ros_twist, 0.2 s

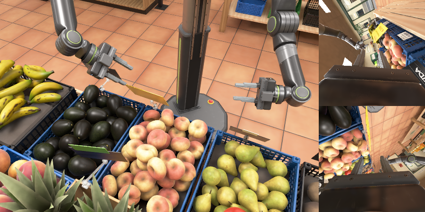R 312 -479 337, 20 70 -68, -63 63 46, 50. L 459 -99 255, -48 -87 -4, 44 -20 -87, 40. Camera 941 -562 880, -63 20 -75, 33 94 -2

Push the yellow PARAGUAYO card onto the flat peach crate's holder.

finished: true
